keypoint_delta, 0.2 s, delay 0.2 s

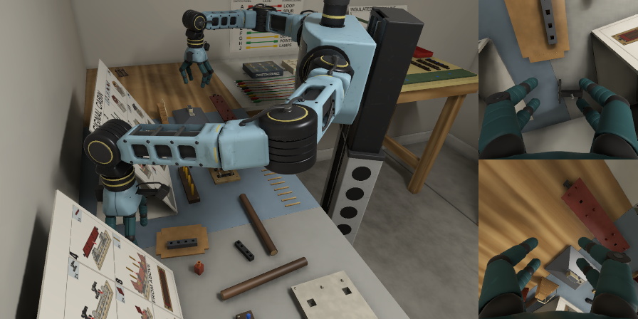R -145 488 1213, 0 100 0, 90 0 -43, 58, tips 19 -37 131, 19 37 131, -19 37 131, -19 -37 131. L -207 532 469, 2 100 -4, 2 -4 -100, 59, tips 19 38 131, 19 -38 131, -19 -38 131, -19 38 131. Base. Camera 588, 3 58 82, 100 -4 0

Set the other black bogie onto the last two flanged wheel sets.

R500500500496499502505499498t500499500i500501500m500500500r500500500 L480508472497500496496501504t500500500i500500500m500500500r500500500 B500500500
